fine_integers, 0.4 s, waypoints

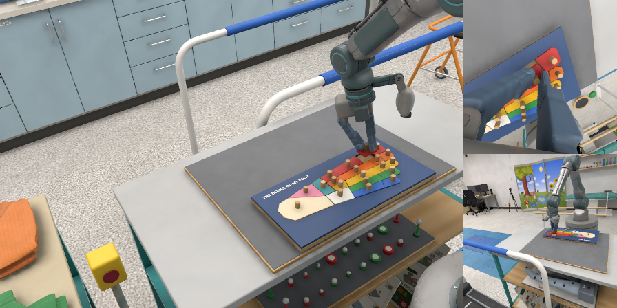R 479 -127 868, -16 -16 -97, -69 -68 23, 11. Base. Camera -133 571 1508, 73 -36 -58, -51 -85 -11
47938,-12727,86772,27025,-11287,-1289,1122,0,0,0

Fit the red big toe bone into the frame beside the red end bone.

47978,-12648,86518,27018,-11288,-1250,968,7,-13,0
